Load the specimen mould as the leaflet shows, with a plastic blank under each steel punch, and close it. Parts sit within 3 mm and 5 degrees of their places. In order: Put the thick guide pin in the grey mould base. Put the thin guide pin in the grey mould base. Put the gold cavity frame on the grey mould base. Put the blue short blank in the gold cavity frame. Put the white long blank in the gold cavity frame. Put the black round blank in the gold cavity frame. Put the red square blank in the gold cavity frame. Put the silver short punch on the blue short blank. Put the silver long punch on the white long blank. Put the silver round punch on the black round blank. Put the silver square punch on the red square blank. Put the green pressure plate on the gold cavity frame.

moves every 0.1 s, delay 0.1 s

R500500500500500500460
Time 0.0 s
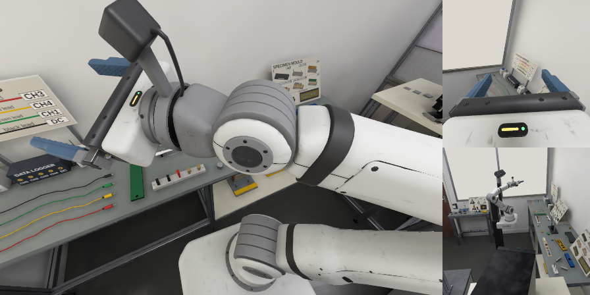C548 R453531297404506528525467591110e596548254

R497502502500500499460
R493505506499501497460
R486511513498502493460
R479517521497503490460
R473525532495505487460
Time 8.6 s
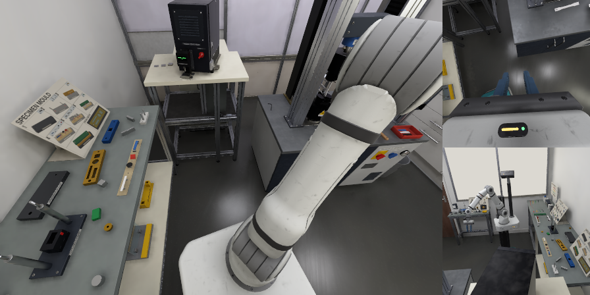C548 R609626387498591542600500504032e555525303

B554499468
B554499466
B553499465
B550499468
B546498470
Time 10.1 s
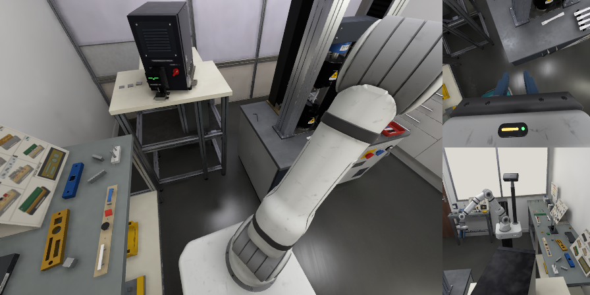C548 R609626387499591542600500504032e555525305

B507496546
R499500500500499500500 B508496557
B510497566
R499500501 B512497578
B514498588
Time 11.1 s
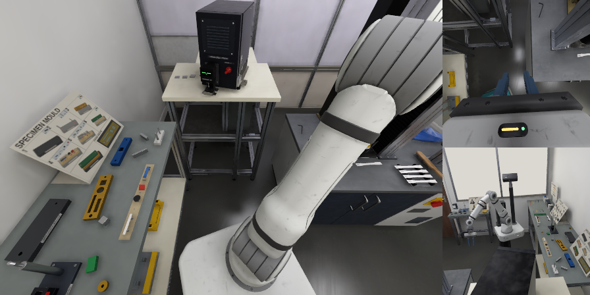C548 R608626388498591542600500505032e556525304

B518502632
B520505634
B522505633
R497500502 B519502630
B521505629
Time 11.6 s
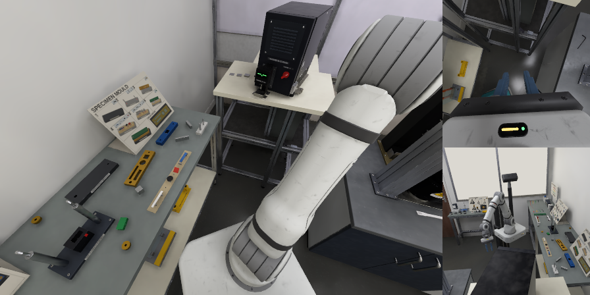C548 R609625387499591542600499504032e557525303

B525510618
B521504609
B519503610
R507501497 B521510596
B518508587
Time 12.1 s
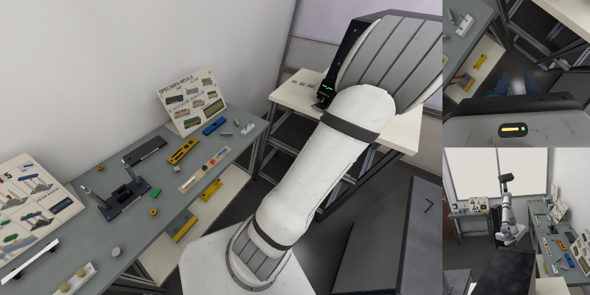C548 R607626388497590542600501505032e553525305

B515505587
B517511577
R495499502 B516513565
B512508556
B511510556
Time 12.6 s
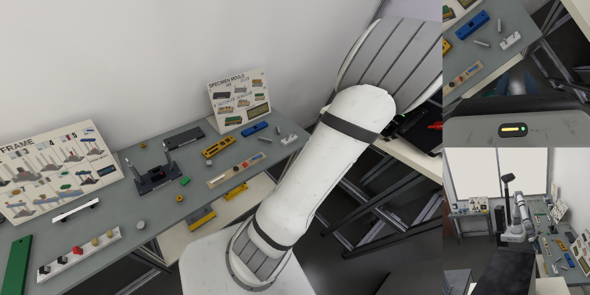C548 R609625387499591542600499504032e558525303

R501501499 B510513547
B507512547
B505512545
B505514537
B503514532
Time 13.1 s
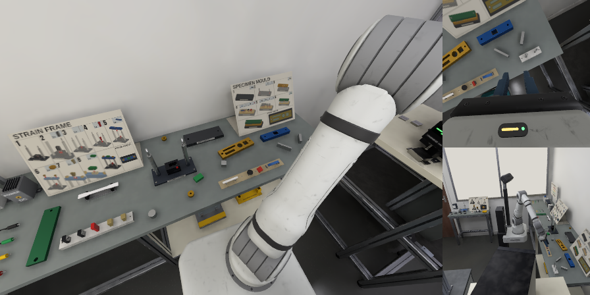C548 R608626388498591542600500504032e554525305

R500500500 B502514525
B500514517
R501500499
hold
hold
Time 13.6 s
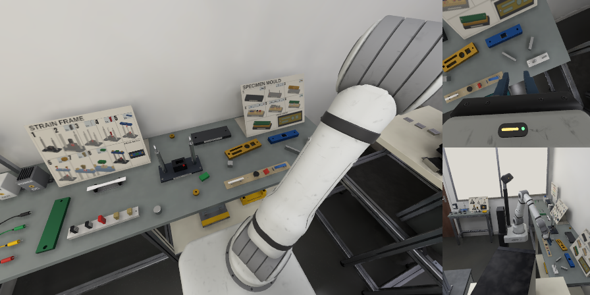C548 R609626387498591542600500504032e555525305

hold
hold
hold
hold
R503504502 B500500500
R506509504
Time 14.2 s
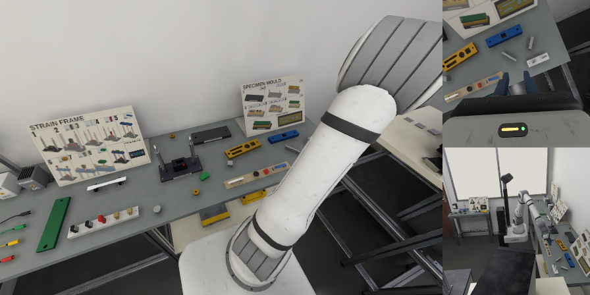C548 R609626387498591542600500504032e554525305

R511516508500499500500
R516523512501499500500
R522532516501498500500
R526538519501498500500
R527541520501498500500
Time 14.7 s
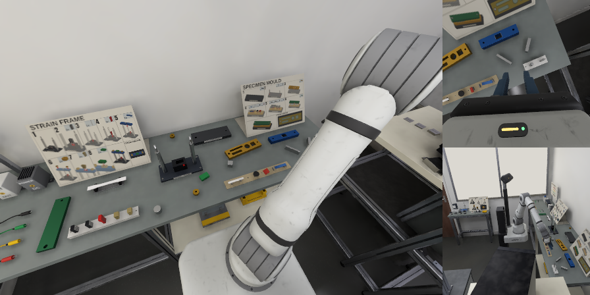C548 R616635392497590543600500506032e563531313

R526540518
R521534515501499500500
R516527511501499500500
R510518507
R505511504
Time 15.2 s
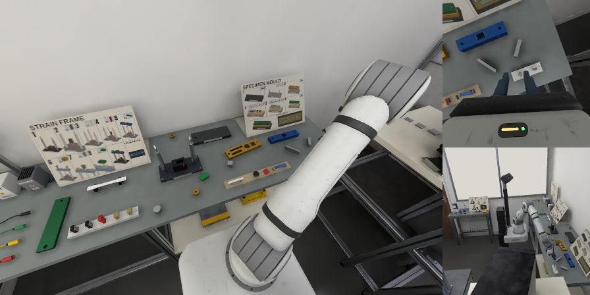C548 R627654401495590544600501509032e576545324

R502505502
hold
hold
hold
hold
R500503499
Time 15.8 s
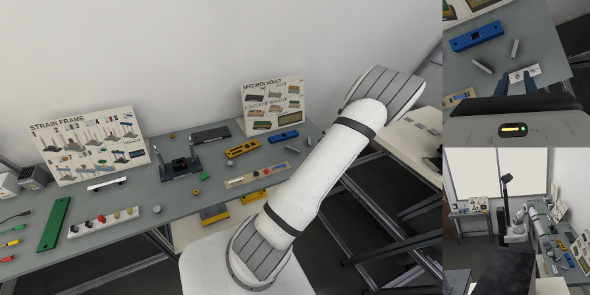C548 R629657402496590544600500509032e578548326

R500506499501499500500
R500510499
R500514500
R500517500
R500518500
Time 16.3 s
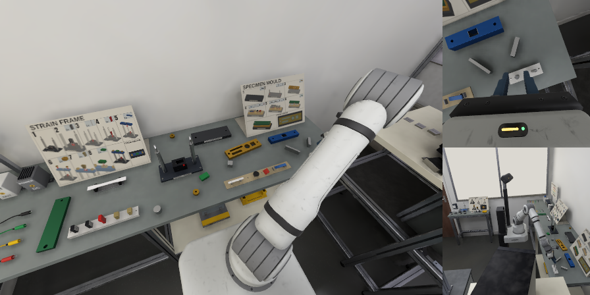C548 R629662402495589545600500510032e580549327

R500517499
R500516499
R500513500
R500512500
R500508500
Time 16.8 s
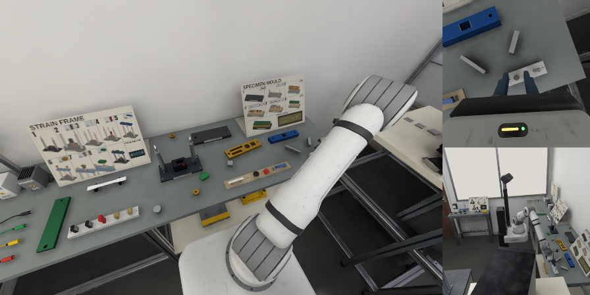C548 R629670402495589545600500510032e582554329

R500505500
R500502500
hold
hold
R500500500500500499468
hold
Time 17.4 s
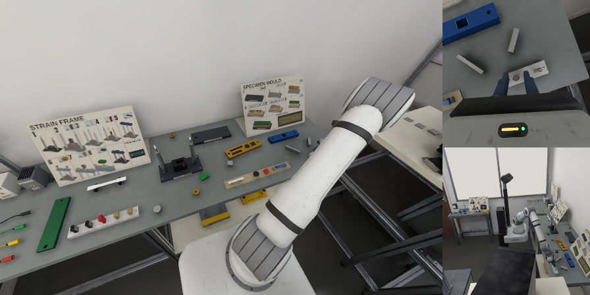C548 R629673402495589545600500510032e583555330

hold
hold
hold
hold
R500499500
R500498500
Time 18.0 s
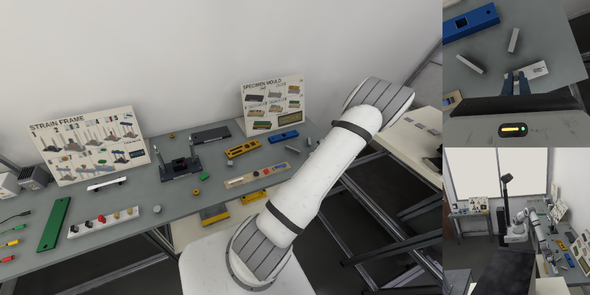C548 R629673402496589545600499510011e583555330

R500495500
R500490500
R500485500
R499478500
R496472500500499500500
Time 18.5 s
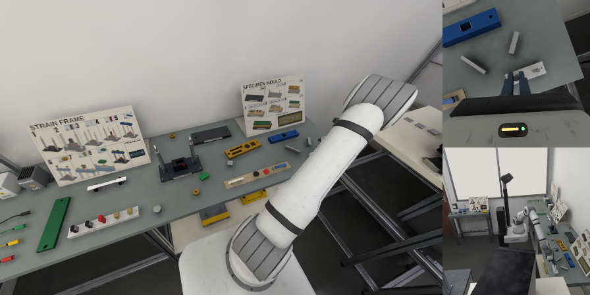C548 R629668402496589545600499510011e582553329

R487469502500498500500
R477472503500496501500
R465478506500493501500
R455484508500491500500
R445491510500490500500
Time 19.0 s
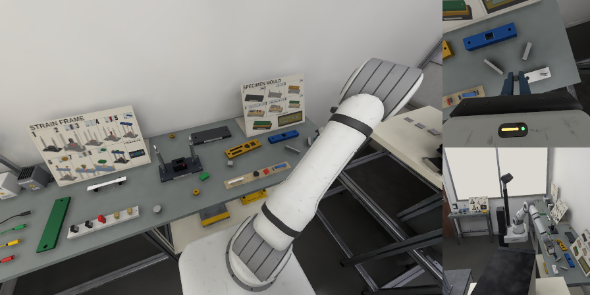C548 R617654404492589544599500517011e574544326

R439496510500489500500
R436498510500488501500
R435498510500488501500
R435498511500488501500
R435498511500487500500
